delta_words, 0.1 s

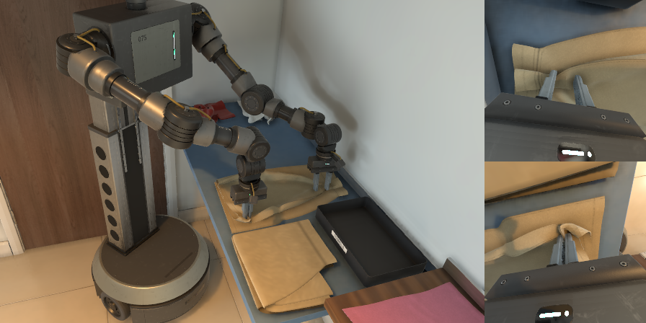R 63 905 1029, 0 100 0, -93 0 -36, 3. L 340 897 1191, 3 99 -14, -97 0 -22, 34. Base. Camera 924, 3 56 83, 100 -5 0

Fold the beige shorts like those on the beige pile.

R right 0 tipaway 0 open 2 L left 1 tipaway 0 close 7 B500500500
